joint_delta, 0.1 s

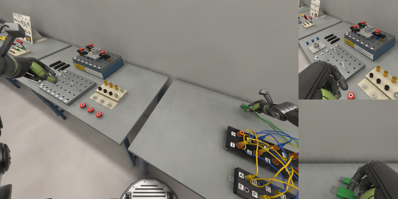R joints 70 76 -100 70 60 -20 86, 528 -594 60, 37 27 -89, 59 -81 0, 4, tips 18 33 106, 18 59 108, 6 44 64, -10 42 58, -22 41 52. L joints 38 50 6 122 48 -110 67, 465 363 339, 30 -35 -89, -76 -65 0, 11, tips 17 -29 106, 17 -66 107, 7 -44 74, -10 -40 66, -21 -39 59. Torso joints 451. Base. Head 0 48. Camera 101 -1 618, 67 0 -74, 0 -100 0

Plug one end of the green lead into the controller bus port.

R554551529580476369486496t500510495i502489494m500501499r500501499l500500499 L500500499499500500500501t499500500m500500500r500500499l499500500 B500500500 E500500
